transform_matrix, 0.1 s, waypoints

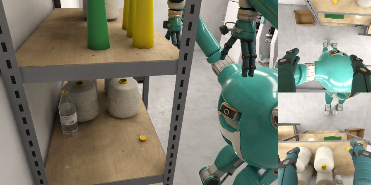R 403 -162 309, 1 0 -100, -3 100 0, 126, tips 0 -75 146, 12 74 147, -12 74 147. L 277 125 353, 0 0 -100, 0 -100 0, 126, tips 0 75 145, 12 -74 147, -12 -74 147. Camera 745 740 615, -19 -85 -48, -98 20 3
right matrix: -1.000 -0.028 0.006 0.403 -0.028 1.000 -0.001 -0.162 -0.006 -0.002 -1.000 0.309; gripper: 0.126; thumb: 0.000 -0.075 0.146; index: 0.012 0.074 0.147; middle: -0.012 0.074 0.147
left matrix: 1.000 0.001 0.000 0.277 0.001 -1.000 0.000 0.125 0.000 0.000 -1.000 0.353; gripper: 0.126; thumb: 0.000 0.075 0.145; index: 0.012 -0.074 0.147; middle: -0.012 -0.074 0.147

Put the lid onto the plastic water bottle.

right matrix: -1.000 0.000 0.000 0.399 0.000 1.000 0.002 -0.154 0.000 0.002 -1.000 0.304
